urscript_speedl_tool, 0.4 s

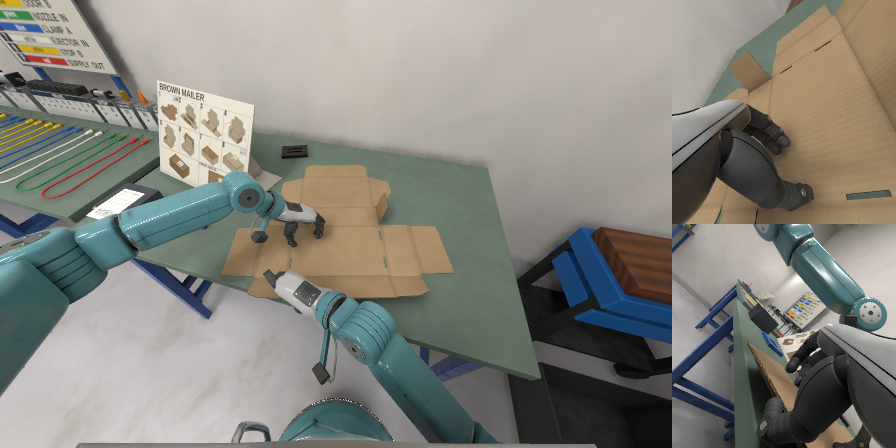R -115 467 215, -42 82 39, -68 -57 45, 23, tips 18 20 107, 17 73 107, 6 44 75. L -83 484 375, 0 100 0, -90 0 -44, 53, tips 16 -14 125, 20 -81 126, 3 -82 125. Base. Head 0 49. Camera 1302, 0 75 66, 100 0 0

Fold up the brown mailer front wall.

speedl(in_tool([-0.047, 0.013, -0.028, 0.48, -0.25, -0.07]), a=5) # right
rq_move(197) # right
set_thumb([-0.001, 0.003, -0.002]) # right
set_index([0.000, 0.000, 0.000]) # right
set_middle([0.000, 0.000, 0.000]) # right
speedl(in_tool([0.000, 0.000, 0.000, 0.00, 0.00, 0.00]), a=5) # left
rq_move(119) # left
set_thumb([-0.002, 0.001, -0.001]) # left
set_index([0.000, 0.000, 0.000]) # left
set_middle([0.000, 0.000, 0.000]) # left
set_base([0.000, 0.000, 0.000])
set_head([0.00, 0.00])
